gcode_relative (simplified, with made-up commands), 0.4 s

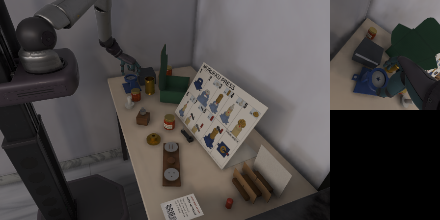R 423 404 105, 0 0 -100, 97 -24 0, 70, tips 15 4 124, 24 89 125, 6 89 125, -10 41 64, -22 40 57. Base. Camera 213 -826 731, 27 76 -59, 94 -33 1

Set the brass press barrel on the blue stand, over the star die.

G91 G1 X13.0 Y-14.2 Z37.8 A0.1 B-0.1 C-18.4 S70.6
M100 (ring) 0.1 -1.1 1.2
M100 (little) 0.7 0.0 1.1
